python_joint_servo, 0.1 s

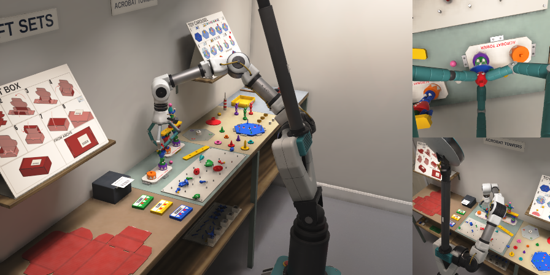R joints 151 7 -143 71 -33 72 165, 693 -1 90, 1 1 -100, 68 74 2, 15, tips 0 -14 167, 12 7 167, -12 7 167. Torso joints 128. Camera -228 1682 1002, 35 -84 -40, -92 -39 0
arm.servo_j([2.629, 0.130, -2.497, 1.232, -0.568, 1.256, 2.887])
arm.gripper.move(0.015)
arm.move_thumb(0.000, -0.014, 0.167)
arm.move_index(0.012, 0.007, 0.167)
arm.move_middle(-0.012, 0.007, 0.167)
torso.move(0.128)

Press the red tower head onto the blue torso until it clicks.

arm.servo_j([2.612, 0.142, -2.472, 1.238, -0.601, 1.253, 2.906])
arm.gripper.move(0.001)
arm.move_thumb(0.000, -0.010, 0.166)
arm.move_index(0.007, 0.005, 0.164)
arm.move_middle(-0.007, 0.004, 0.164)
